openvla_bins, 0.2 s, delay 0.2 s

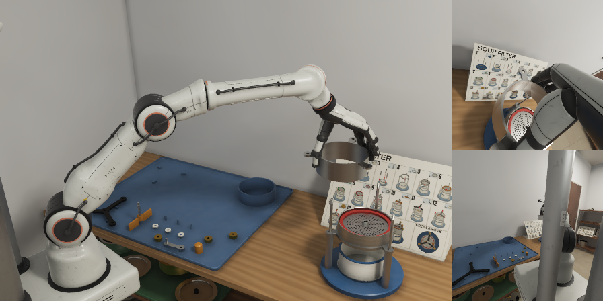R 340 19 1505, 3 90 43, 92 -19 33, 136, tips 21 -17 173, 30 152 175, 6 149 177, -17 147 172, -40 145 147. Base. Camera 1036, -4 -90 -42

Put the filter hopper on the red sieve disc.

143 145 116 128 131 129 245 128 128 128 128 128 128 128 128 128 128 128 128 128 128 128 128 128 128
